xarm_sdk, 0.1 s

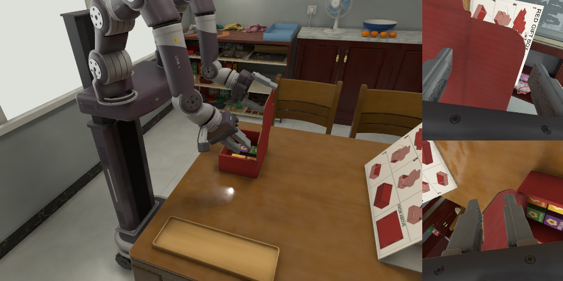R 491 -201 989, 56 38 -73, -79 -1 -61, 29. L 513 44 1045, 93 2 -38, 38 -1 93, 92. Base. Camera 660 -858 1432, -32 79 -53, 93 36 -3
right.set_servo_cartesian([491.4, -201.0, 988.8, -140.3, 17.3, -75.6])
right.set_gripper_position(262)
left.set_servo_cartesian([513.5, 44.3, 1044.7, 112.2, -1.0, 90.8])
left.set_gripper_position(829)
base.move(0.0, 0.0, 0.0)

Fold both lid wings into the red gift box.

left.set_servo_cartesian([515.4, 44.6, 1028.9, 112.3, -1.0, 90.8])
base.move(-0.1, 0.1, 0.0)
